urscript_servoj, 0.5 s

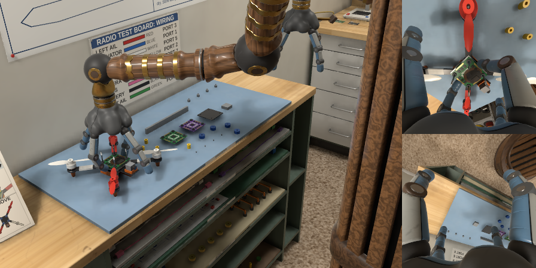R joints 71 46 -89 105 47 -101 -60, 602 -354 1061, 0 0 -100, 0 100 0, 195, tips 0 -110 179, 109 0 179, 0 109 179, -109 0 179. L joints -43 38 94 89 -37 -87 64, 603 370 915, 0 -1 -100, 39 -92 1, 62, tips 0 40 179, 130 0 170, 0 -41 179, -130 0 170. Torso joints 631. Base. Camera -449 736 1598, 73 -47 -49, -55 -83 -3
servoj([1.2320, 0.7965, -1.5579, 1.8298, 0.8143, -1.7586, -1.0534]) # right
rq_move(0) # right
set_thumb([0.000, -0.110, 0.179]) # right
set_index([0.109, 0.000, 0.179]) # right
set_middle([0.000, 0.109, 0.179]) # right
set_ring([-0.109, 0.000, 0.179]) # right
servoj([-0.7563, 0.6662, 1.6350, 1.5478, -0.6545, -1.5163, 1.1247]) # left
rq_move(174) # left
set_thumb([0.000, 0.040, 0.179]) # left
set_index([0.130, 0.000, 0.170]) # left
set_middle([0.000, -0.041, 0.179]) # left
set_ring([-0.130, 0.000, 0.170]) # left
set_torso([0.631])
set_base([0.000, 0.000, 0.0000])

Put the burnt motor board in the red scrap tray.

servoj([1.2324, 0.7967, -1.5578, 1.8307, 0.8145, -1.7591, -1.0532]) # right
servoj([-0.7653, 0.6928, 1.6293, 1.6113, -0.6806, -1.5680, 1.0999]) # left
rq_move(193) # left
set_thumb([0.000, 0.036, 0.178]) # left
set_middle([0.000, -0.035, 0.177]) # left
set_ring([-0.130, 0.000, 0.169]) # left
set_base([0.000, 0.000, 0.0001])
